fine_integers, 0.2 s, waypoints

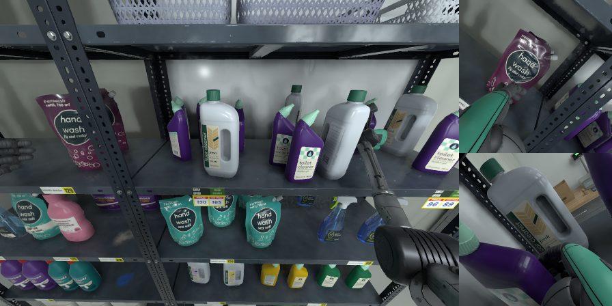R 722 -557 75, 95 -19 -25, -20 -98 -1, 73, tips 15 3 124, 21 90 125, 4 91 125, -12 92 122, -28 93 108. L 330 390 155, 55 -79 -26, -82 -57 -1, 96, tips 15 36 106, 21 -130 107, 4 -131 108, -13 -131 105, -30 -123 86. Base. Camera 93 1 299, 89 1 -46, 1 -100 0
72196,-55744,7486,23860,-2470,18461,7294,1499,266,12427,2086,9027,12499,403,9093,12525,-1236,9183,12151,-2751,9297,10785,32999,39019,15487,18839,-9877,14508,9600,1508,3643,10644,2106,-13020,10685,384,-13056,10833,-1270,-13057,10456,-3036,-12272,8623,0,0,0

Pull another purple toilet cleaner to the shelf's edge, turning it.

72211,-55761,7463,23862,-2476,18456,6558,1499,866,12427,2087,8327,12499,403,8493,12525,-1236,8583,12151,-2751,8797,10885,33008,39002,15490,18840,-9875,14505,9600,1434,3607,10612,2098,-12999,10767,390,-13066,10827,-1260,-13084,10511,-3093,-12440,8377,11,15,0
